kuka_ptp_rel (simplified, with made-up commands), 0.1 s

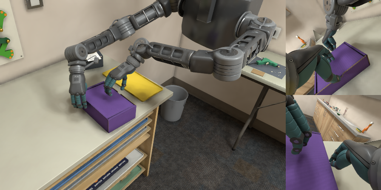R joints 63 17 -49 49 78 -61 -36, 719 -107 886, -1 13 -99, 61 78 10, 0, tips 15 42 123, 21 51 126, 4 50 125, -13 51 122. L joints 86 13 -99 93 40 -72 86, 574 -76 924, 14 -2 -99, -98 11 -14, 60, tips 15 -9 124, 21 -84 125, 4 -84 125, -12 -85 122. Torso joints 316. Base. Camera 1106 613 1577, -57 -55 -61, -73 67 8

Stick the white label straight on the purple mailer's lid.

R: PTP_REL {A1 0.27, A2 0.08, A3 0.14, A4 -0.23, A5 0.14, A6 -0.28, A7 -0.23}
R: GRIP(0.3)
L: PTP_REL {A1 0.17, A2 0.14, A3 0.17, A4 0.06, A5 0.21, A6 -0.04, A7 -0.23}
L: GRIP(51.0)
L: SET_thumb({thumb_x -0.1, thumb_y -7.2, thumb_z 0.0})
L: SET_index({index_x 0.0, index_y 6.0, index_z 0.0})
L: SET_middle({middle_x 0.0, middle_y 5.8, middle_z 0.0})
L: SET_ring({ring_x -0.1, ring_y 5.9, ring_z 0.0})
